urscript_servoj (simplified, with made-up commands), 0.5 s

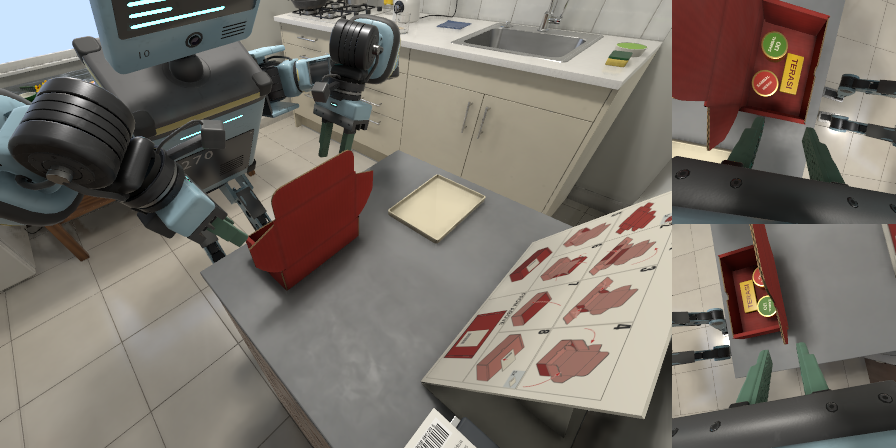R joints 146 34 -90 72 124 -92 -47, 588 -162 228, -4 43 -90, 100 1 -3, 30. L joints 135 37 -75 98 112 -94 -22, 501 116 188, -2 -31 -95, -100 -1 3, 46. Torso joints 298. Base. Camera 928 -247 532, -55 46 -70, 68 73 -5
right: servoj([2.5446, 0.6013, -1.5746, 1.2597, 2.1717, -1.5991, -0.8237])
right: rq_move(185)
left: servoj([2.3610, 0.6420, -1.3101, 1.7178, 1.9468, -1.6350, -0.3908])
left: rq_move(148)
set_torso([0.298])
set_base([0.000, 0.000, 0.0000])

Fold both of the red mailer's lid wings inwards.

right: servoj([2.5526, 0.5991, -1.5721, 1.2558, 2.1737, -1.6056, -0.8215])
left: servoj([2.3847, 0.6122, -1.2811, 1.3103, 1.9903, -1.7278, -0.7117])
set_torso([0.295])
